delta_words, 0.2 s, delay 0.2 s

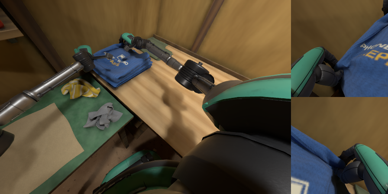R -131 359 701, -41 80 44, -55 -60 58, 3, tips 17 42 123, 23 61 126, 4 58 127, -12 49 120, -27 52 109. L -291 362 518, -23 85 47, 37 52 -77, 0, tips 15 -45 121, 16 -60 126, 4 -58 125, -13 -51 122, -28 -53 109. Base. Head -32 46. Camera 1247, 7 81 59, 100 -9 0

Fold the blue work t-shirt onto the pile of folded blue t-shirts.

R left 3 up 2 away 3 tipaway 0 open 10t497488502i498502499m500505499r500512501l499513500 L left 2 up 2 away 5 open 13t500516503i505497499m501494500r501490500l500489500 B500500500
